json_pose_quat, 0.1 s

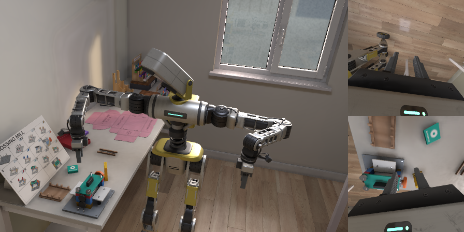R 301 -440 171, -1 0 -100, -94 -34 1, 44. L 330 370 229, 0 -2 -100, 100 0 0, 40. Base. Camera 1472 265 1072, -88 -18 -44, -23 97 6
{"right": {"position": [0.301, -0.440, 0.171], "rotation": [0.004, 0.820, -0.572, -0.004], "gripper": 0.044}, "left": {"position": [0.330, 0.370, 0.229], "rotation": [0.006, 0.706, 0.708, -0.006], "gripper": 0.040}, "base": [0.000, 0.000, 0.000]}

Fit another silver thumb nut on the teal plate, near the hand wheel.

{"right": {"position": [0.299, -0.440, 0.171], "rotation": [0.003, 0.820, -0.572, -0.004]}, "left": {"rotation": [0.005, 0.706, 0.708, -0.006]}, "base": [-0.013, 0.000, -0.002]}
